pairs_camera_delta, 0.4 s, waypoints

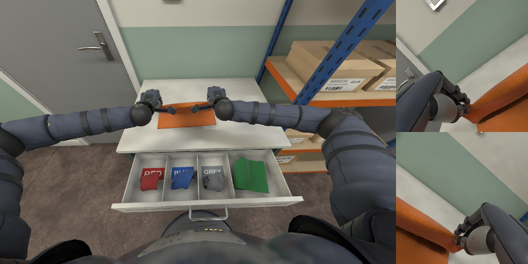R 60 -152 654, -5 13 99, -8 -99 12, 0, tips 14 40 125, 21 54 127, 1 51 125, -12 47 122, -28 49 109. L -186 -135 640, -3 13 99, 5 99 -12, 0, tips 13 -39 125, 22 -53 126, 1 -51 126, -13 -47 122, -28 -49 109. Base. Head -5 52. Camera 1310, 0 -62 -79

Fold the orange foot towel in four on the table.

R: position x=+1 y=+24 z=+0 rotation rx=+0.1 ry=+0.0 rz=-0.1 thumb thumb_x=+6 thumb_y=+38 thumb_z=-21 index index_x=-2 index_y=-24 index_z=-11 middle middle_x=+3 middle_y=-11 middle_z=-6 little little_x=+0 little_y=+0 little_z=+0 | L: position x=+2 y=+24 z=+1 rotation rx=+2.3 ry=+0.0 rz=+0.0 thumb thumb_x=+7 thumb_y=-39 thumb_z=-21 index index_x=-4 index_y=+24 index_z=-11 middle middle_x=+3 middle_y=+11 middle_z=-6 ring ring_x=+0 ring_y=+0 ring_z=+0 little little_x=+0 little_y=+1 little_z=+0 | base forward=+0 left=+0 turn_left=+0.0 | head pan=+0.1 tilt=+0.0
